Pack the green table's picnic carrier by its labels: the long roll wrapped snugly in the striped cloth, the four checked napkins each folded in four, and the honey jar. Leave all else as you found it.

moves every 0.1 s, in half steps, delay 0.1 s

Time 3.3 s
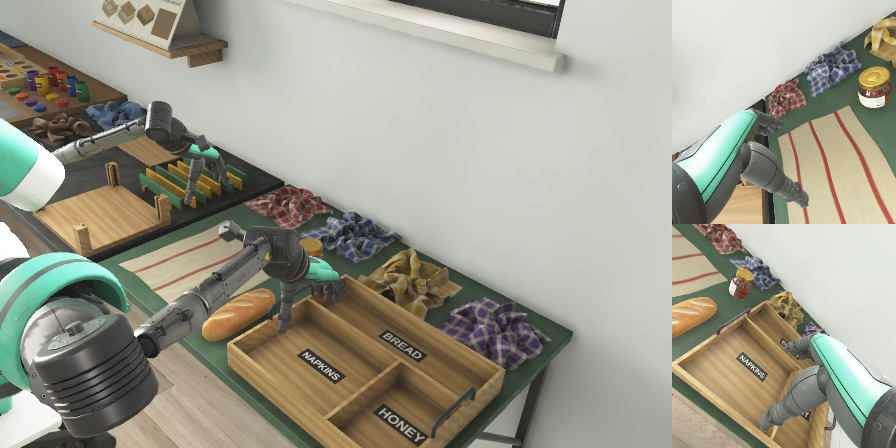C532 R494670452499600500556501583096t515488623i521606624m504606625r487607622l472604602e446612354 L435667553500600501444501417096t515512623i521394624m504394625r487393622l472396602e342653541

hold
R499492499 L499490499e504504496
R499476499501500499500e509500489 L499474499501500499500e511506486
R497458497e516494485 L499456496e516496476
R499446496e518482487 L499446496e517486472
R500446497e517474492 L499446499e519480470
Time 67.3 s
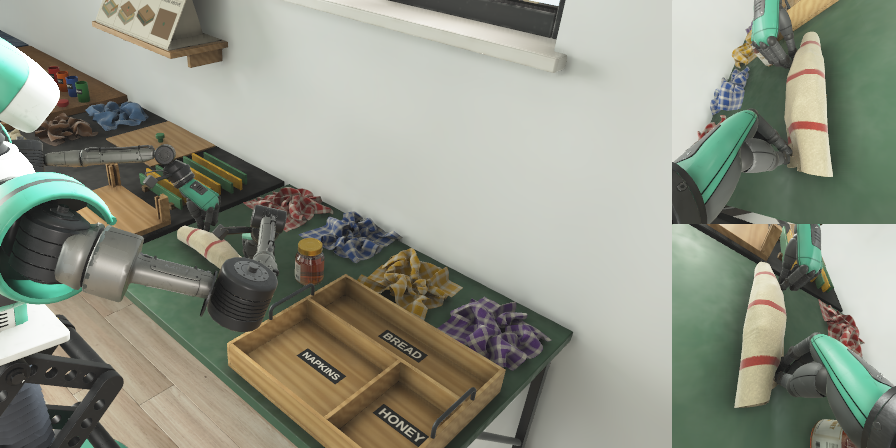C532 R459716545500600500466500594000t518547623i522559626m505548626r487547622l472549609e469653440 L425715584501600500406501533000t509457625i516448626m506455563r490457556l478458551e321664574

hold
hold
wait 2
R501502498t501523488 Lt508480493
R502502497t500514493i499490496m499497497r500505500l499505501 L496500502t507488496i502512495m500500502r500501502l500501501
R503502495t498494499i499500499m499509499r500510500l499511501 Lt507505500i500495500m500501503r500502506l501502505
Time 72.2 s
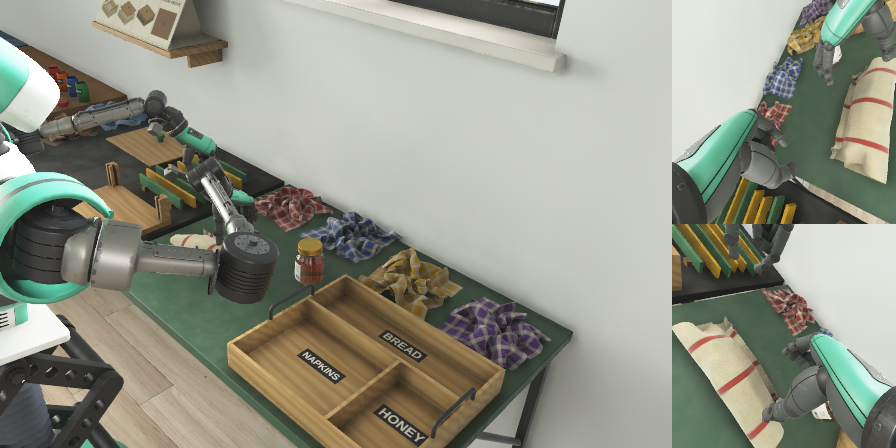C532 R445694553500600500539500592090t515495625i521600626m504600626r488598622l472598605e470647450 L424683597500600500400500499015t516474625i515432625m506456574r490460566l478461560e319652579

R476506510500524500500t500497499i500502499
R480506508500524500500
R481508506500522500500r500501500
R478512507498522499500
R476516510498522499500e483506535
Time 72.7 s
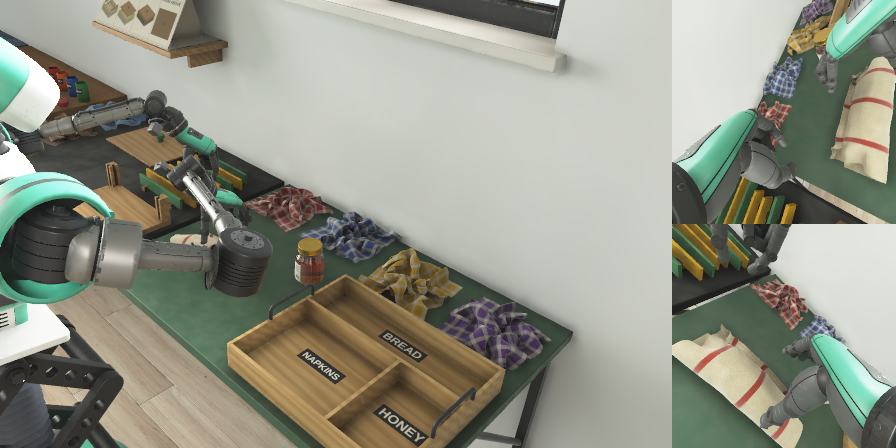C532 R439696555500600500558500582096t515490624i521599626m504603626r488604621l472603603e466650458 L424683597500600500400500499015t516474625i515432625m506456574r490460566l478461560e319652579

R478518511500520500500
R482520509500520500500
R488520504500518500500
R494516501500512500500
R497510501500506500500
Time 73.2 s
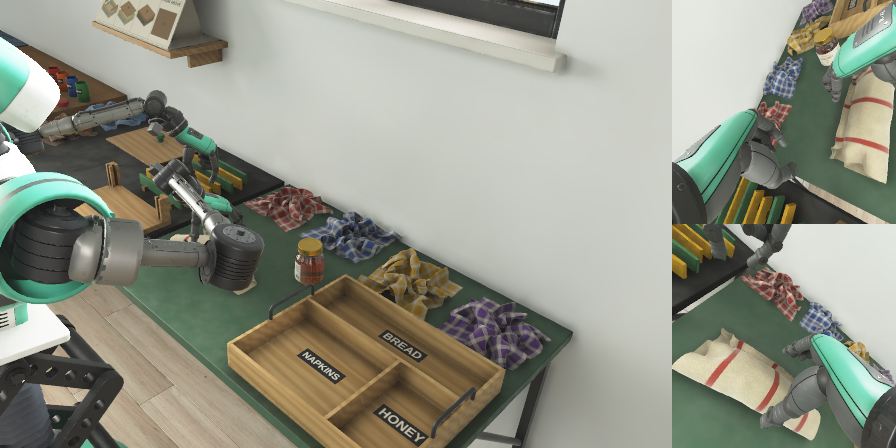C532 R434701557500600499572501570096t515490624i521599626m504603626r488604621l472603603e461653466 L424683597500600500400500499015t516474625i515432625m506456574r490460566l478461560e319652579

hold
hold
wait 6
R501508498
R501518498
R499530497
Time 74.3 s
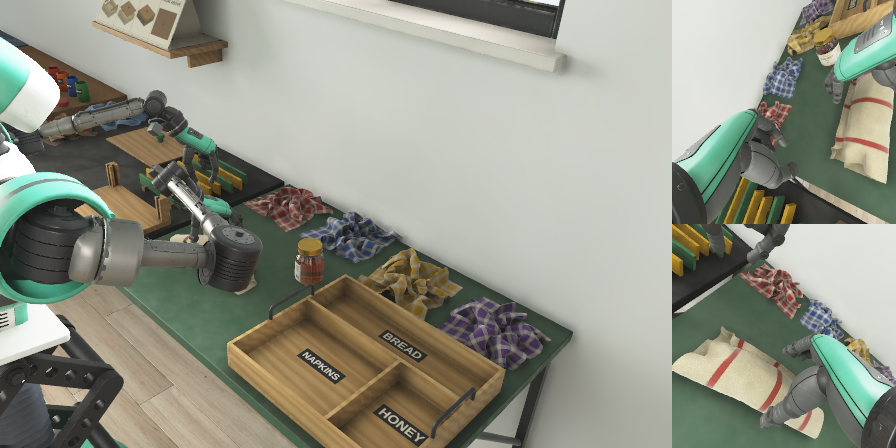C532 R434703557500600499573501569096t515490624i521599626m504603626r488604621l472603603e461654466 L423683597500600500400500499015t516474625i515432625m506456574r490460566l478461560e319652579

R498536499
R497540498501500498500
R498540496
R499534497e497508498
R500524500
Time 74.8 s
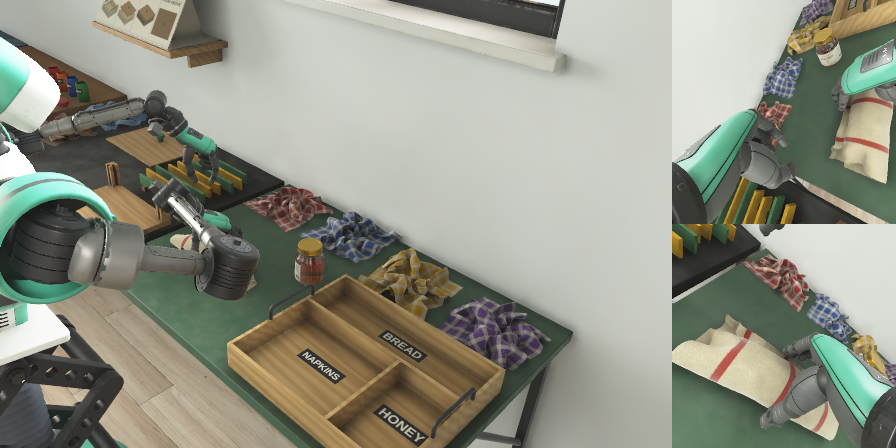C532 R434712557500600500573500569096t515490624i521599626m504603626r488604621l472603603e459658465 L424683597500600500400500499015t516474625i515432625m506456574r490460566l478461560e319652579

R500510500
hold
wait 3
Rt500508501i500500499m500496500r500494500l500496502
Ri500500499
Ri500501499m500496500
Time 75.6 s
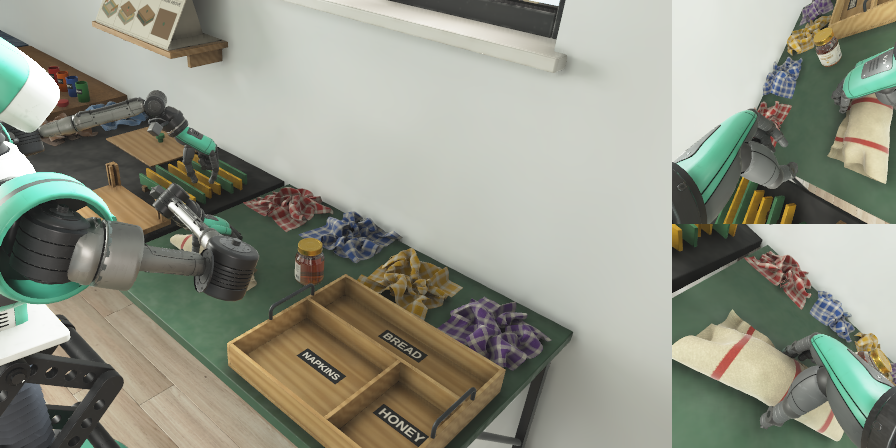C532 R434715557500600500573500569096t515490624i521599626m504603626r488604621l472602603e459659465 L424683597500600500400500499015t516474625i515432625m506456574r490460566l478461560e319652579

Rt500504500m500496500r500495500
Rt500504500i500504498m500496500r500494500
Rt500504500i500505498m500496500l500503499
Rt500504500i500509498m500496500r500495500
Rt500504500m500496500r500495500
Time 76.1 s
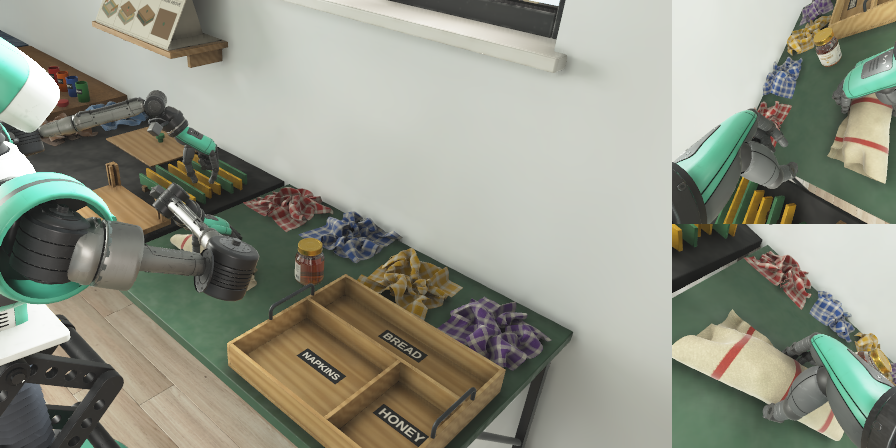C532 R434715557500600500573500569080t515501625i521595627m504596626r488593621l472599605e459659465 L424683597500600500400500499015t516474625i515432625m506456574r490460566l478461560e319652579

Rt500504500m500495500r500494500
Rt500504500r500495500
Rt500504500m500495500r500495500
Rm500495500r500495500
Rt499505500r500495500
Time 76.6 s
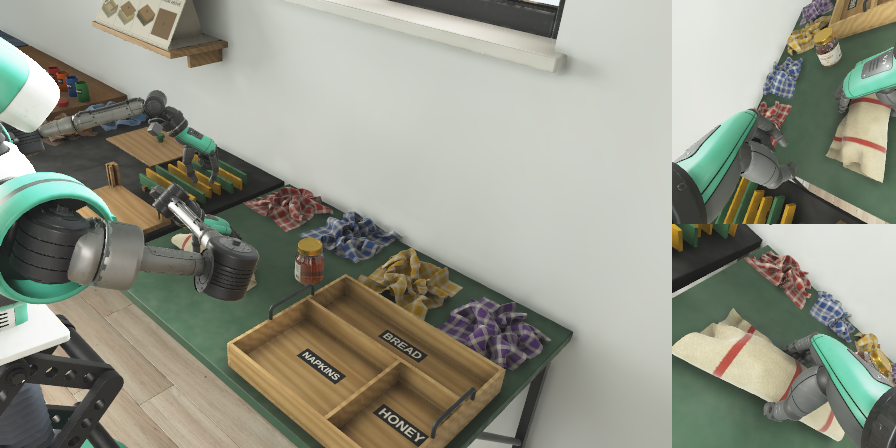C532 R434715557500600500573500569079t516503624i521602626m504591626r488588621l472600605e459659465 L424683597500600500400500499015t516474625i515432625m506456574r490460566l478461560e319652579

Rt499501500m500495499r500495500
Rr500495500
Rr500495500
Rt499502500m500495500r500495500
Rr500495500
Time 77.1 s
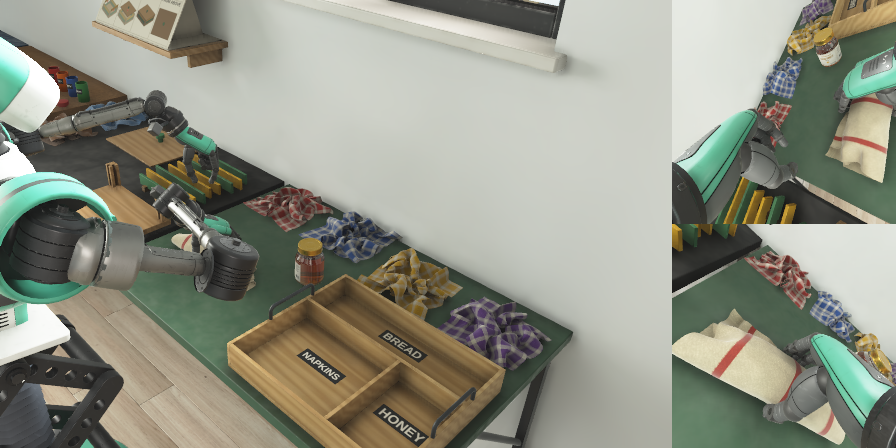C532 R434715557501600500573500569080t516500624i521602625m504588625r487585621l472600605e459659465 L424683597500600500400500499015t516474625i515432625m506456574r490460566l478461560e319652579

Rm500495500
Rm500495500r500495500
hold
Rt499503501m501495500r501495500
Rr501495500
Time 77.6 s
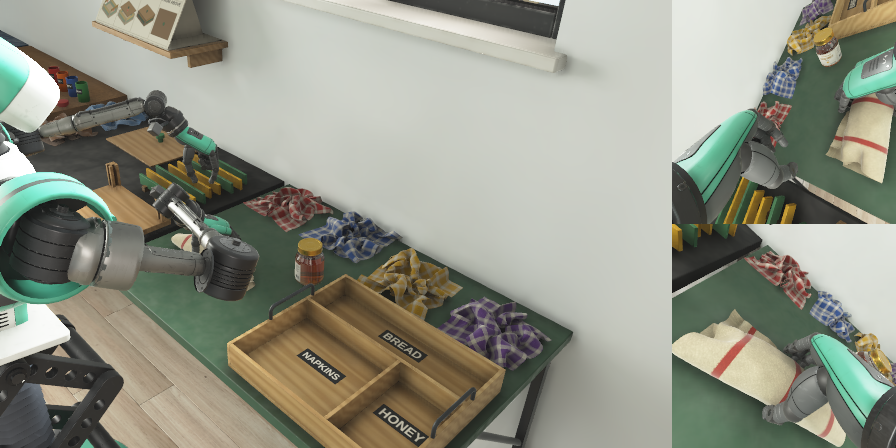C532 R434715557501600500573500569080t516499624i521602625m503586625r487583622l472600605e459659465 L424683597500600500400500499015t516474625i515432625m506456574r490460566l478461560e319652579

Rm501495500
Rt499503501m500495500r500495500
Rt499502501m500495500
Rm500495499r500495500
Rt500502500m500494499r500495500
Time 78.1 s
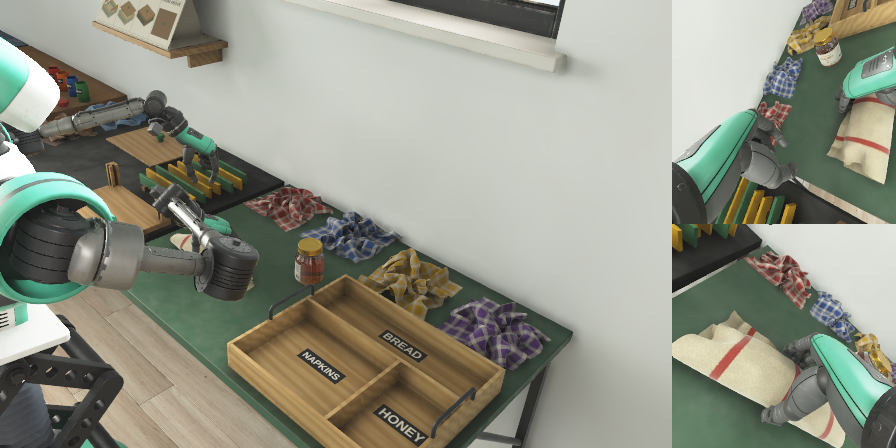C532 R434715557501600500573500569083t515495624i521602625m504583626r487580622l472600605e459659465 L424683597500600500400500499015t516474625i515432625m506456574r490460566l478461560e319652579

Rt500502500r500495500
Rm500495500r500494499
Rt499503501m500495500r500494499
Rm500495500r500494499
Rm500494499
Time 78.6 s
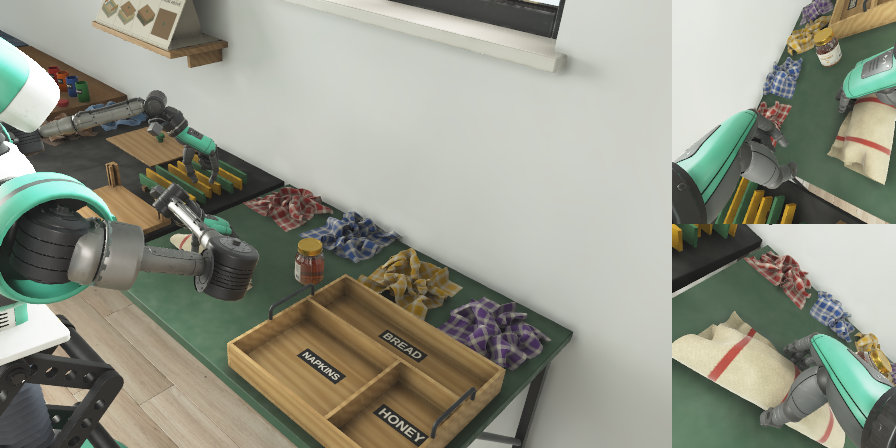C532 R434715557501600500573500569084t516492623i521602625m504580626r487577622l472600605e459659465 L424683597500600500400500499015t516474625i515432625m506456574r490460566l478461560e319652579

Rm500494499r501495500
Rt499505501r501495500l500502499
Rm500499499r500498500l500499500
Rt499510502i500499500m500498499r500510499
Rt499515503i500497501m500497499l500501500
Rl500495502
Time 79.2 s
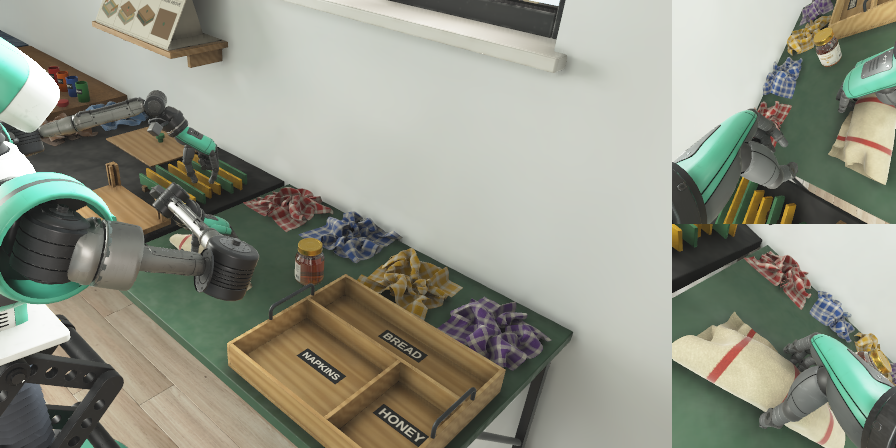C532 R434715557500600500573500569084t516491623i521601626m504579625r487577622l472599605e459659465 L424683597500600500400500499015t516474625i515432625m506456574r490460566l478461560e319652579

Rl500487505
Rl500504498
Rm501493499l500492503
Rl501495502
Rl500503499
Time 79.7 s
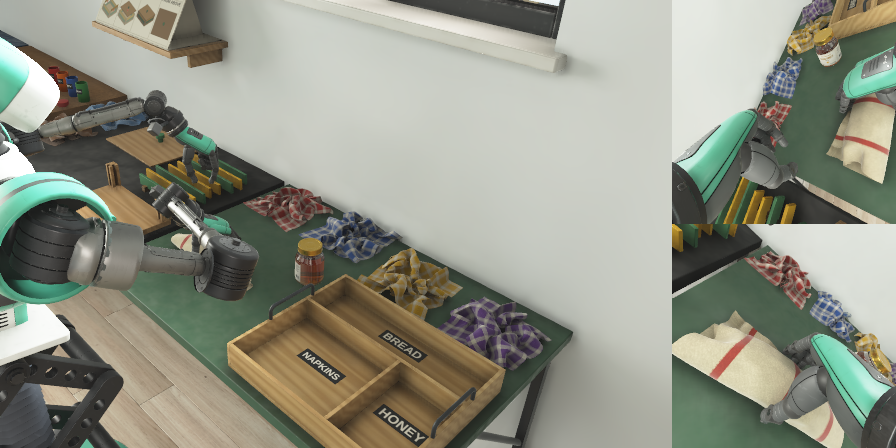C532 R434715557500600500573500569081t516495624i521599626m503582626r487585621l472597606e459659465 L423683597500600500400500499015t516474625i515432625m506456574r490460566l478461560e319652579

Rl501497501
R500502500l500499500
Rl500499500
Rl500501500
hold
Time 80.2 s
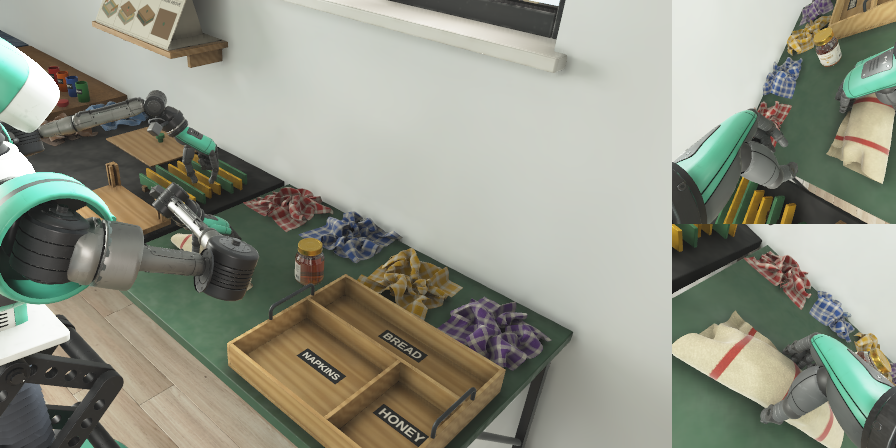C532 R434715557501600500573500569081t516495624i521599626m504582626r487585621l473588610e459659465 L423683597500600500400500499015t516474625i515432625m506456574r490460566l478461560e319652579

hold
hold
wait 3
R500494500
R500484500502500501500
R502472501
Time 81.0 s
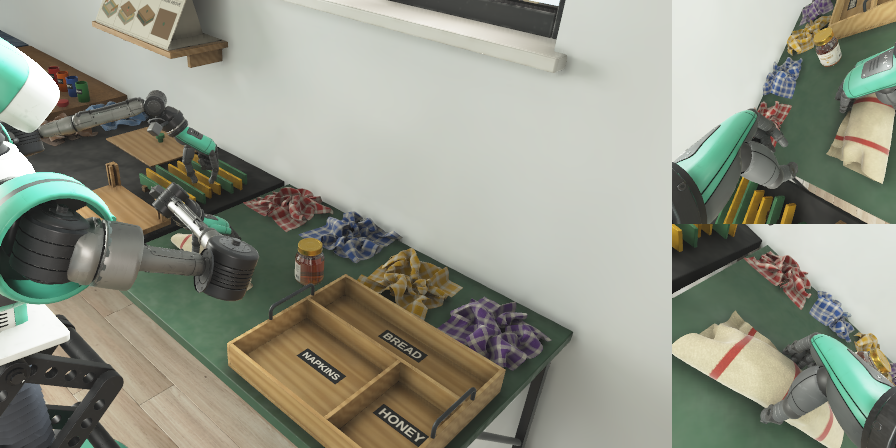C532 R434714556501600500573500569080t516495625i521599626m504582626r487585621l473590609e459658465 L423683597500600500400500499015t516474625i515432625m506456574r490460566l478461560e319652579

R503464499
R502462497
R503460495
R509460494500498500500
R509462494500496500500e513478492
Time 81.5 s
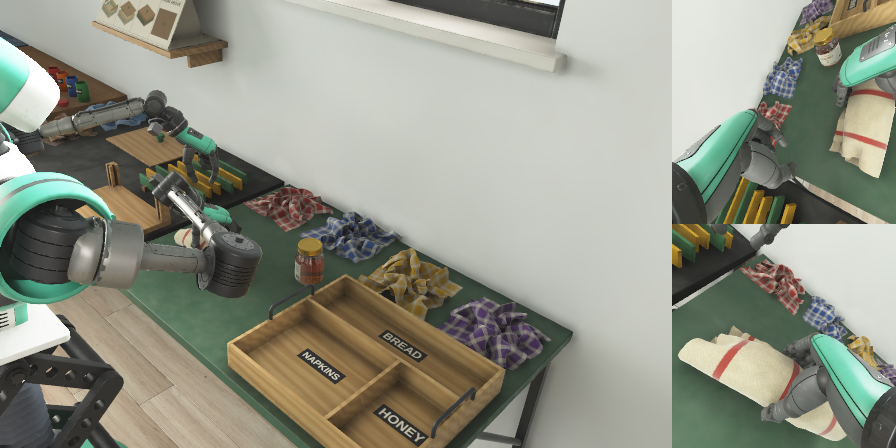C532 R434706556500600501573500569079t516497625i521599626m504582626r487585621l473590609e461656465 L424683597500600500400500499015t516474625i515432625m506456574r490460566l478461560e319652579

R512464494
R512464494500498500500
R509472494
R506480495500498500500
R503488495
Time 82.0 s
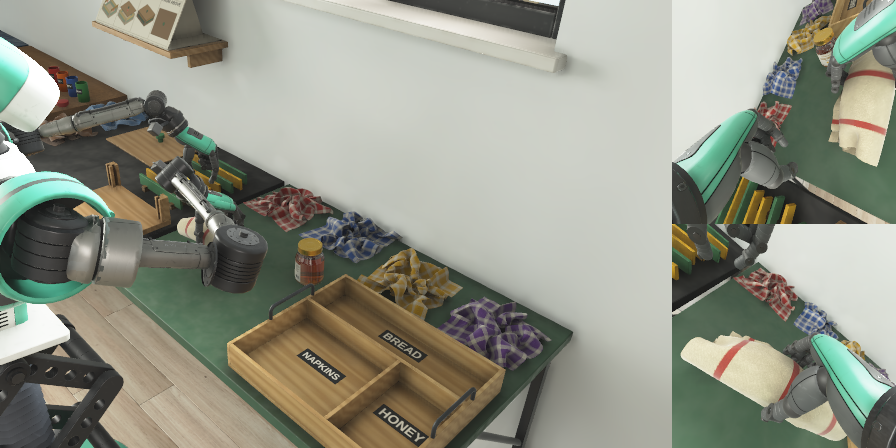C532 R437697555500600501571499570079t516497625i521599626m504582626r487585621l473590609e464651462 L424683597500600500400500499015t516474625i515432625m506456574r490460566l478461560e319652579

R501494498
hold
hold
hold
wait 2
R502486494
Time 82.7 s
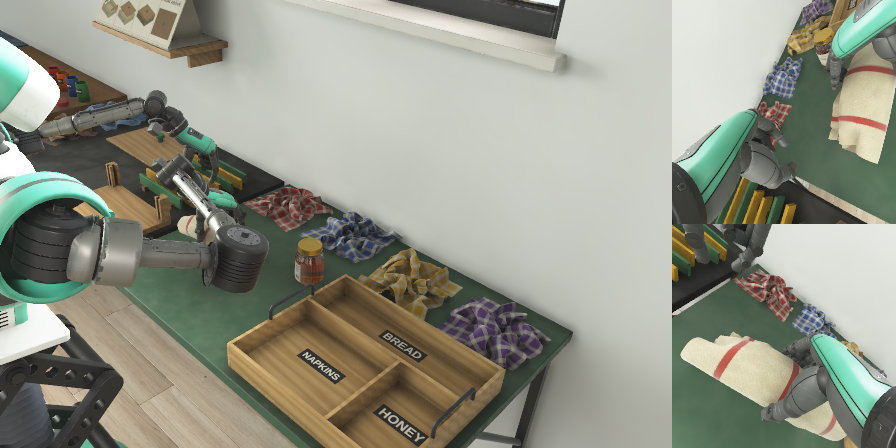C532 R438695554500600501571500571079t516497625i521599626m504582626r487585621l473590609e464651462 L424683597500600500400500499015t516474625i515432625m506456574r490460566l478461560e319652579

R506474487
R517462475
R529458464
R540460460497500501500
R544468457e523476453
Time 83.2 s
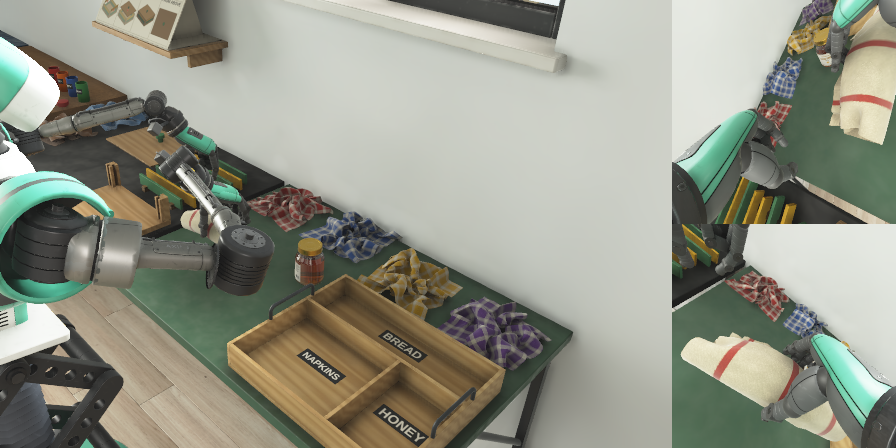C532 R442688548500600501571499571079t516497625i521599626m504582626r487585621l473590609e467648457 L424683597500600500400500499015t516474625i515432625m506456574r490460566l478461560e319652579

R547476460
R550482459
R551488458
R554492457
R554496460
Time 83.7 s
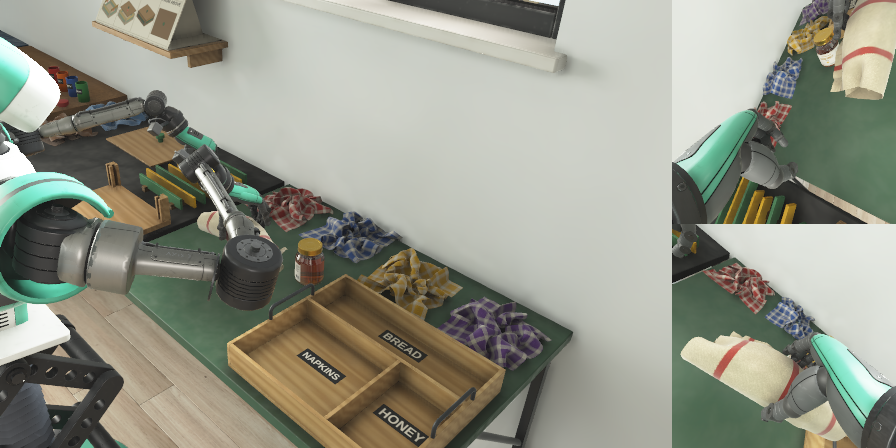C532 R454683539500600500571500571079t516497625i521599626m504582626r487585621l473590609e472644443 L424683597500600500400500499015t516474625i515432625m506456574r490460566l478461560e319652579

R554496460
R554496460e504484442
R554496460e501482442
R554496460
R554496460
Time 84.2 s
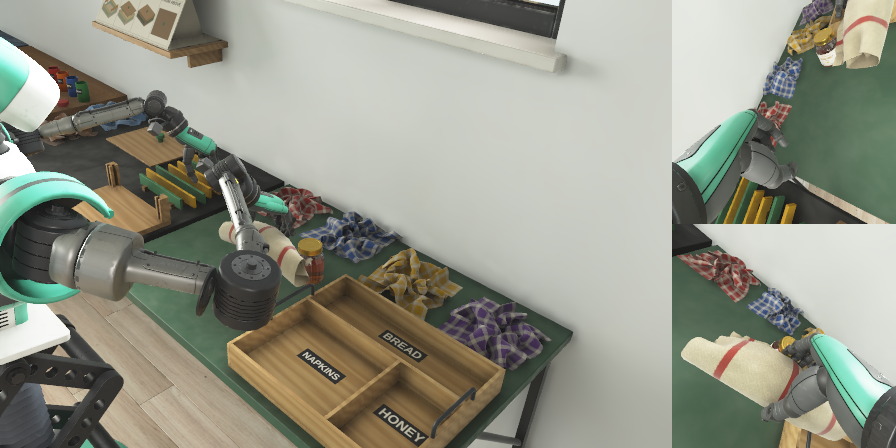C532 R470682527500600500570500571079t516497625i521599626m504582626r487585621l473590609e473641427 L424683597500600500400500499015t516474625i515432625m506456574r490460566l478461560e319652579

R556498461
R556498461
R554498460
R554498460
R554498460
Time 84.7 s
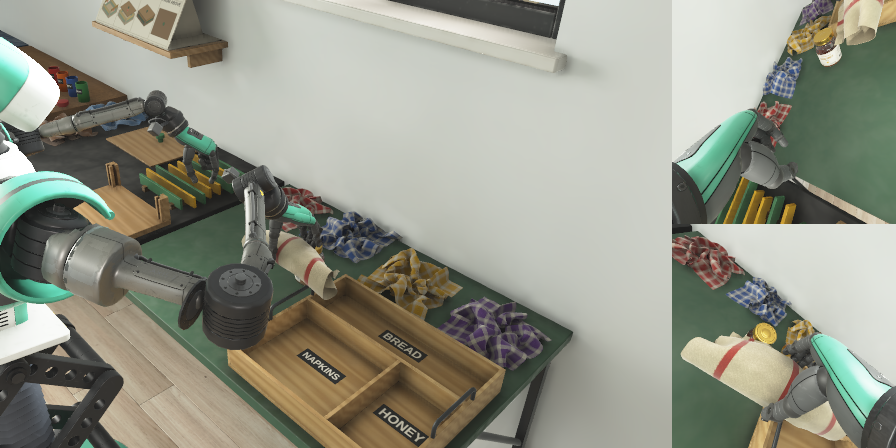C532 R485682516500600500571501571079t516497625i521599626m504582626r487585621l473590609e471638414 L424683597500600500400500499015t516474625i515432625m506456574r490460566l478461560e319652579

R556498461
R556498461
R556498461
R556498461
R555498463
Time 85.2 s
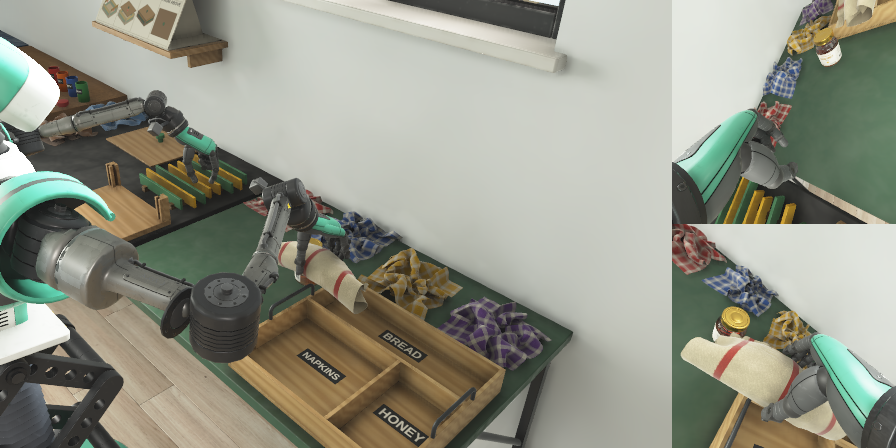C532 R500682506500600500571501571079t516497625i521599626m504582626r487585621l473590609e469636405 L424683597500600500400500499015t516474625i515432625m506456574r490460566l478461560e319652579

R555500463
R557502464
R558504465
R557506466
R559508468
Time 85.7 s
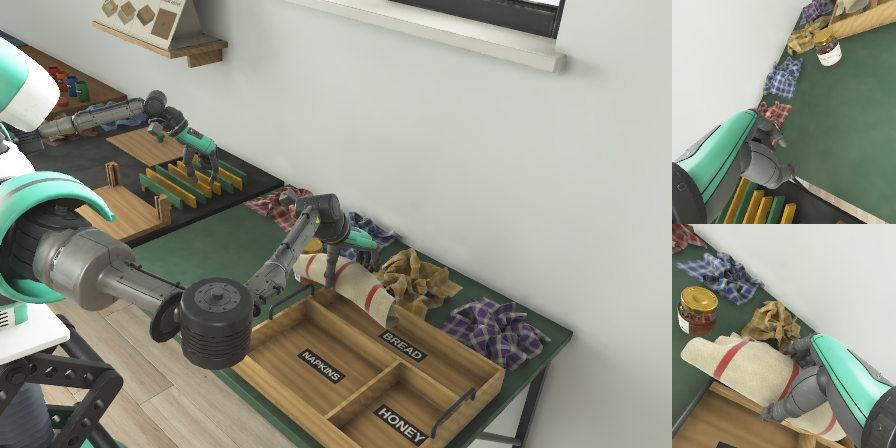C532 R515683497499600500571501571079t516497625i521599626m504582626r487585621l473590609e467634400 L424683597500600500400500499015t516474625i515432625m506456574r490460566l478461560e319652579

R559510468
R559514470
R558516472e504498508
R558518472
R555520473
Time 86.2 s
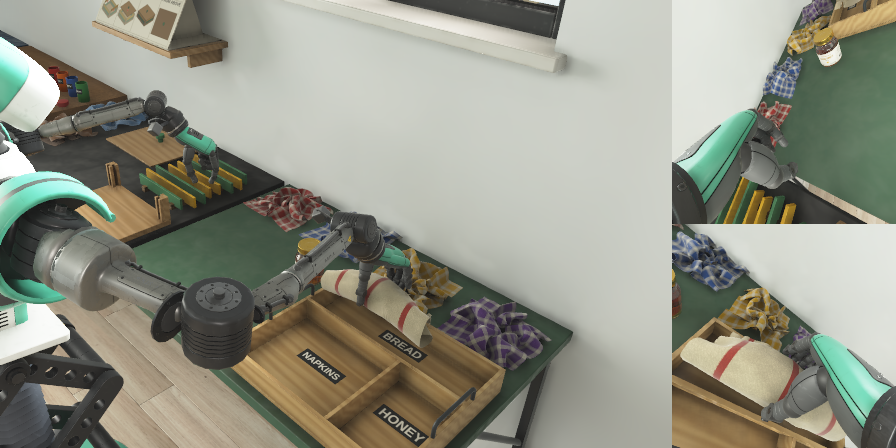C532 R531686489499600500571501571079t516497625i521599626m504582626r487585621l473590609e467635401 L424683597500600500400500499015t516474625i515432625m506456574r490460566l478461560e319652579

R549534475
R540542477
R527540485
R516532491
R505518496
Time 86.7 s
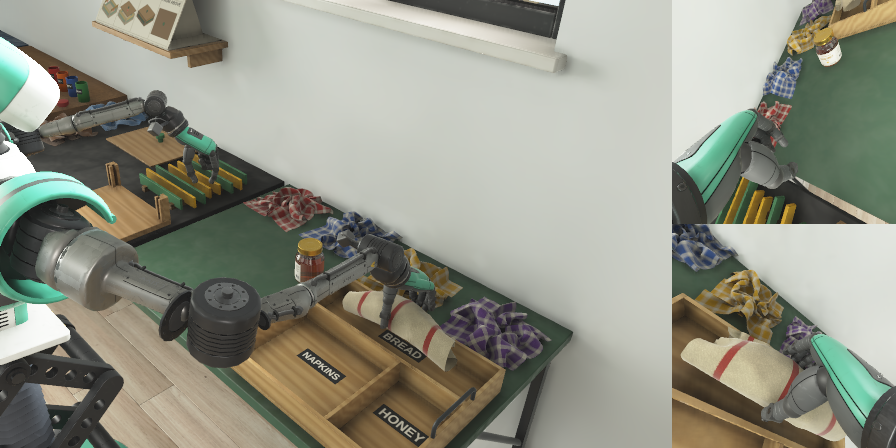C532 R542696484499600500571501571079t516497625i521599626m504582626r487585621l473590609e468637404 L424683597500600500400500499015t516474625i515432625m506456574r490460566l478461560e319652579

hold
hold
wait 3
R497496501
hold
hold
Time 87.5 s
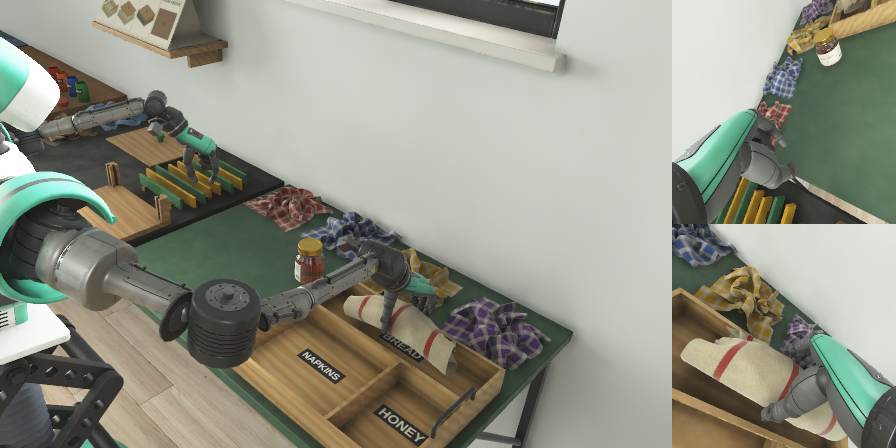C532 R542697483500600500571500571079t516497625i521599626m504582626r487585621l473590609e468638404 L424683597500600500400500499015t516474625i515432625m506456574r490460566l478461560e319652579

hold
R500498500500498500500i501502500
hold
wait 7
R500504500t499498499i499500499m500499499r500495500l500495500
R500508500
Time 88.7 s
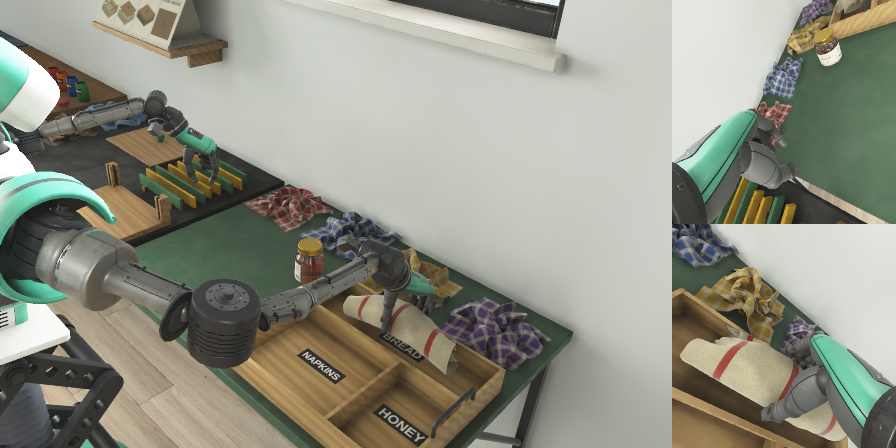C532 R542697483500600500570500571079t516497625i522599626m504582626r487585621l473590609e468638404 L424683597500600500400500499015t516474625i515432625m506456574r490460566l478461560e319652579

R498508499i500501499r500495500l500495500
R499508497r500495500l500495500
R501510498r500495500l500495500
R500510500i500505498r500495500l500495500
R500510500t500507501i500506498m500499500r500510500l500508500
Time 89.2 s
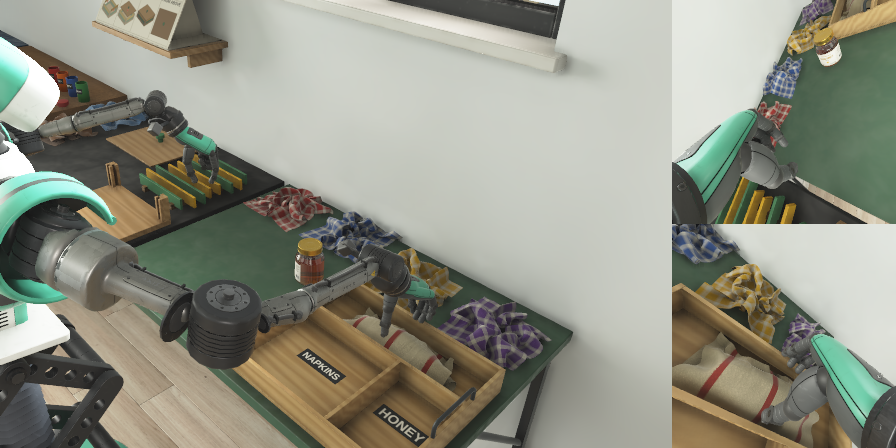C532 R542700483500600500570500571078t515495624i521595627m504581625r487577621l473581609e468638405 L424683597500600500400500499015t516474625i515432625m506456574r490460566l478461560e319652579

R500508500t500504500i500507498m500498500r500499500l500503501
R500508500t500506500i500504498m500495500r500495500l500497500
R500508500t500504500r500495500l500497499
Rt500506500i500502499m500495500r500495500l500499499
Rt500506500m500496500r500495500l500498499
